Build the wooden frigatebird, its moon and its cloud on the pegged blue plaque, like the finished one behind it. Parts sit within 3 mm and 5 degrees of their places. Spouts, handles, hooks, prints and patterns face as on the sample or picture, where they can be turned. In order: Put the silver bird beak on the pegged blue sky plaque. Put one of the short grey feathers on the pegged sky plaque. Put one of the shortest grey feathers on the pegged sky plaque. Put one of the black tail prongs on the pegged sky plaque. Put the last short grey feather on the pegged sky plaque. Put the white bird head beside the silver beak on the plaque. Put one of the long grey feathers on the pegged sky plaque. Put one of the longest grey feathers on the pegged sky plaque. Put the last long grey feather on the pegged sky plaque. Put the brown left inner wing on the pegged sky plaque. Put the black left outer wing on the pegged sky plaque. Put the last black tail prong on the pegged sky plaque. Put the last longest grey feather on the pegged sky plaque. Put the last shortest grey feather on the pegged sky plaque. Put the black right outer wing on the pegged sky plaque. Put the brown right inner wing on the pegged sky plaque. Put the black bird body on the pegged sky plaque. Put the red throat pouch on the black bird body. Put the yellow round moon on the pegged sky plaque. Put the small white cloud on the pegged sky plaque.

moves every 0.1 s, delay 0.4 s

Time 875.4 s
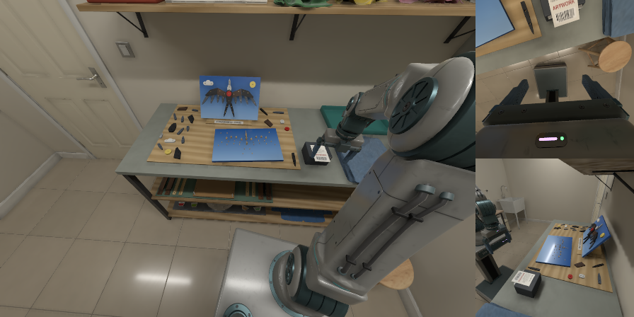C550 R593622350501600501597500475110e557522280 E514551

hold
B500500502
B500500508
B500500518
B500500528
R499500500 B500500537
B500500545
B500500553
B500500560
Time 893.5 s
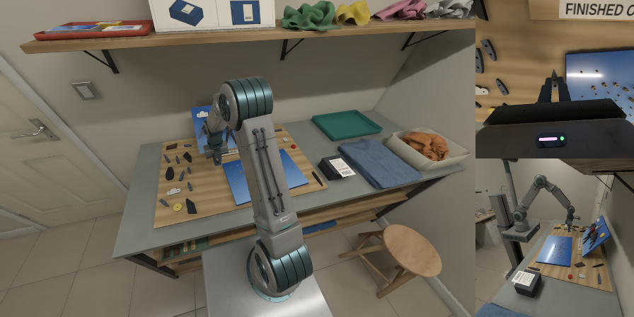C547 R476658388500600500594500534012e506541329 E486547

R564507522
R558510520500501500500
R549512517
R531513512
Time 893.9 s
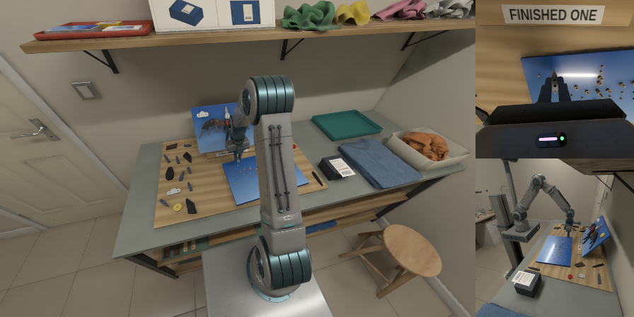C547 R506659398500600500595500532012e519542333 E486547

R516511506
R505506502
R502502500
hold
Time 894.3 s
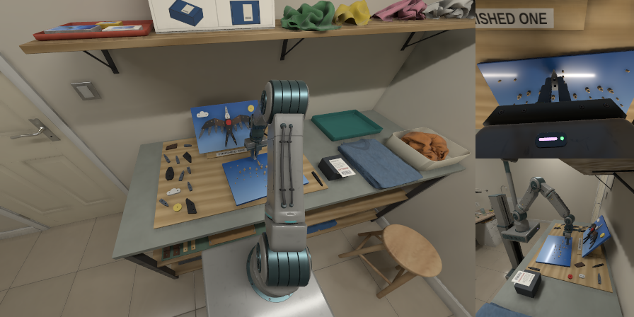C547 R528663406500600499595500532012e530546339 E486547

hold
hold
R500502500
R501504500
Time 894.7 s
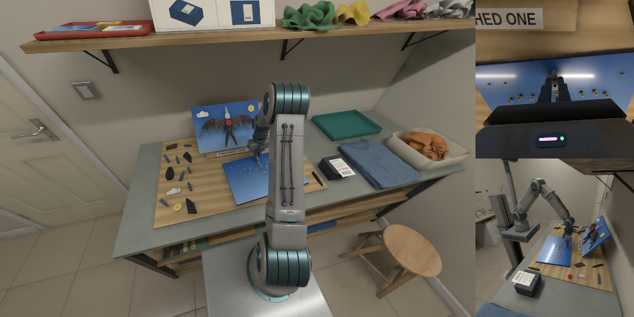C547 R531665407500600500595500532012e532548341 E486547

R501506500
R501507500
R500507500
R500507500
R500508500
R500509500
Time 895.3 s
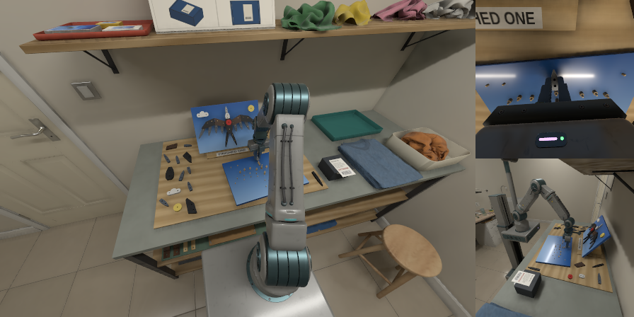C547 R531667407500600500595500532012e532549342 E486547

R500508500
R500506500
R500503500
R500501500
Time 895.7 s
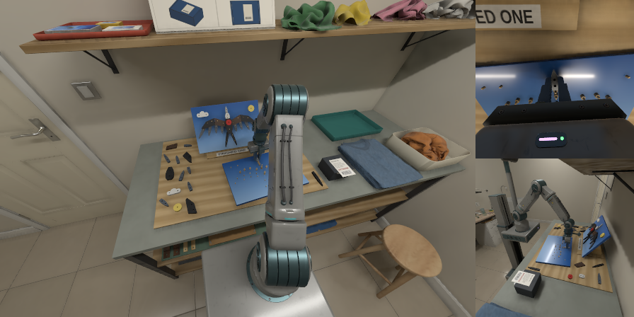C547 R531669407500600500595500532012e532550343 E486547

hold
hold
R500501500500500500510
R500501500500500500506
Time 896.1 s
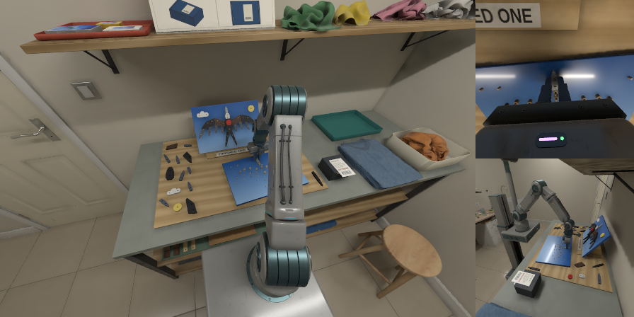C547 R531671407500600500595500532012e532551344 E486547

hold
hold
R500496500
R500491500
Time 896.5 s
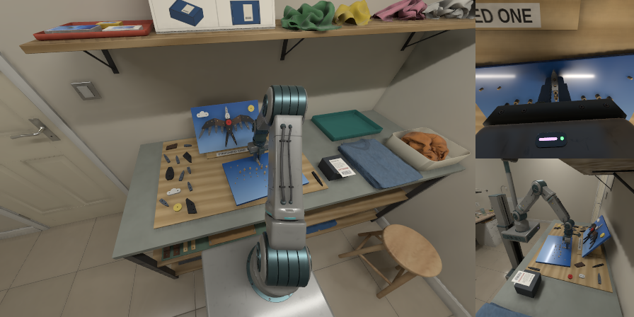C547 R531671407500600500595500532022e532551344 E486547

R495486497501499500500
R485483491500497500500
R469482483500495499514
R456485475500493499500
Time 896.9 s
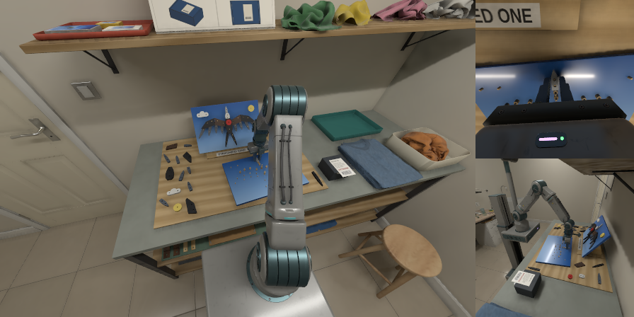C547 R531670407500600500595500532018e532551343 E486547

R447489470500491500500
R444492468500491500500
R443494468500491500500
R443496467500491500500
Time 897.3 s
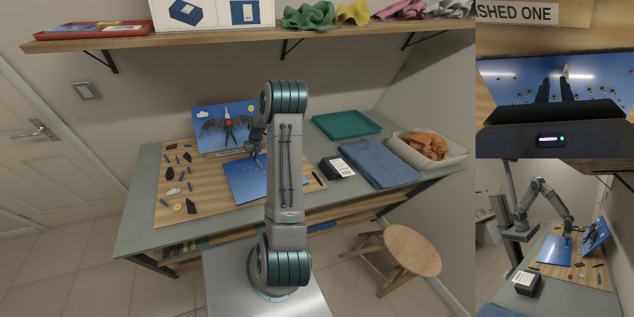C547 R523664402501600500593499536032e529546339 E486547

R443497467499491501500
R444498468499491501500
R443499468500491500500
R443499468500490500500
